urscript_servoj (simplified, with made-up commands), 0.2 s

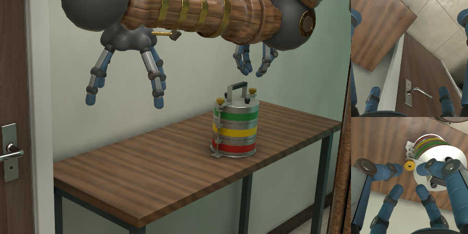R joints 73 96 -90 137 93 -85 1, 473 -305 261, 0 0 -100, 46 89 0, 41, tips 0 -30 179, 30 0 178, 0 31 179, -30 0 178. L joints 81 98 -81 140 102 -91 53, 434 338 320, 0 1 -100, -99 12 0, 195, tips 0 110 179, 110 0 179, 0 -110 179, -110 0 179. Torso joints 412. Camera -506 1327 711, 59 -74 -32, -77 -63 4
right: servoj([1.2788, 1.6737, -1.5783, 2.3912, 1.6292, -1.4883, 0.0162])
right: rq_move(201)
right: set_thumb([0.000, -0.030, 0.179])
right: set_index([0.030, 0.000, 0.178])
right: set_middle([0.000, 0.031, 0.179])
right: set_ring([-0.030, 0.000, 0.178])
left: servoj([1.4159, 1.7028, -1.4061, 2.4506, 1.7753, -1.5822, 0.9289])
left: rq_move(0)
left: set_thumb([0.000, 0.110, 0.179])
left: set_index([0.110, 0.000, 0.179])
left: set_middle([0.000, -0.110, 0.179])
left: set_ring([-0.110, 0.000, 0.179])
set_torso([0.412])

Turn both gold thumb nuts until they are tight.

right: servoj([1.2824, 1.6703, -1.5561, 2.3924, 1.6440, -1.5055, -0.2119])
right: set_thumb([0.000, -0.031, 0.179])
right: set_index([0.031, 0.000, 0.178])
right: set_ring([-0.031, 0.000, 0.178])
left: servoj([1.2571, 1.7221, -1.4286, 2.4662, 1.7705, -1.5431, 1.2049])
